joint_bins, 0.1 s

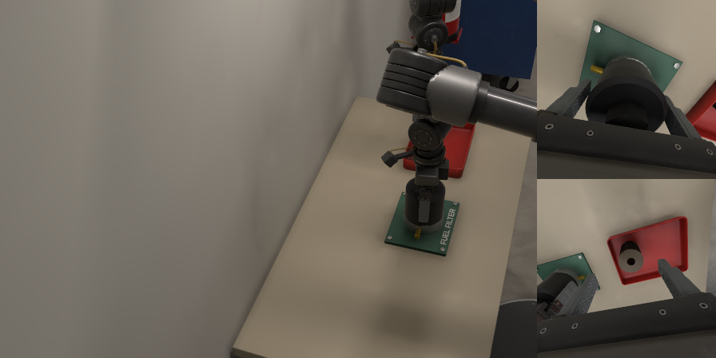R joints 114 29 -117 138 -64 4 -148, 380 -205 180, 0 0 -100, -30 -95 0, 90. L joints 106 -7 -127 115 -49 0 -158, 380 19 82, 0 0 -100, -9 -100 0, 102. Torso joints 809. Camera 493 1133 1187, 16 -72 -68, -99 -12 -10

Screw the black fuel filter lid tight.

128 128 128 128 128 128 128 209 128 128 128 128 128 128 128 254 128
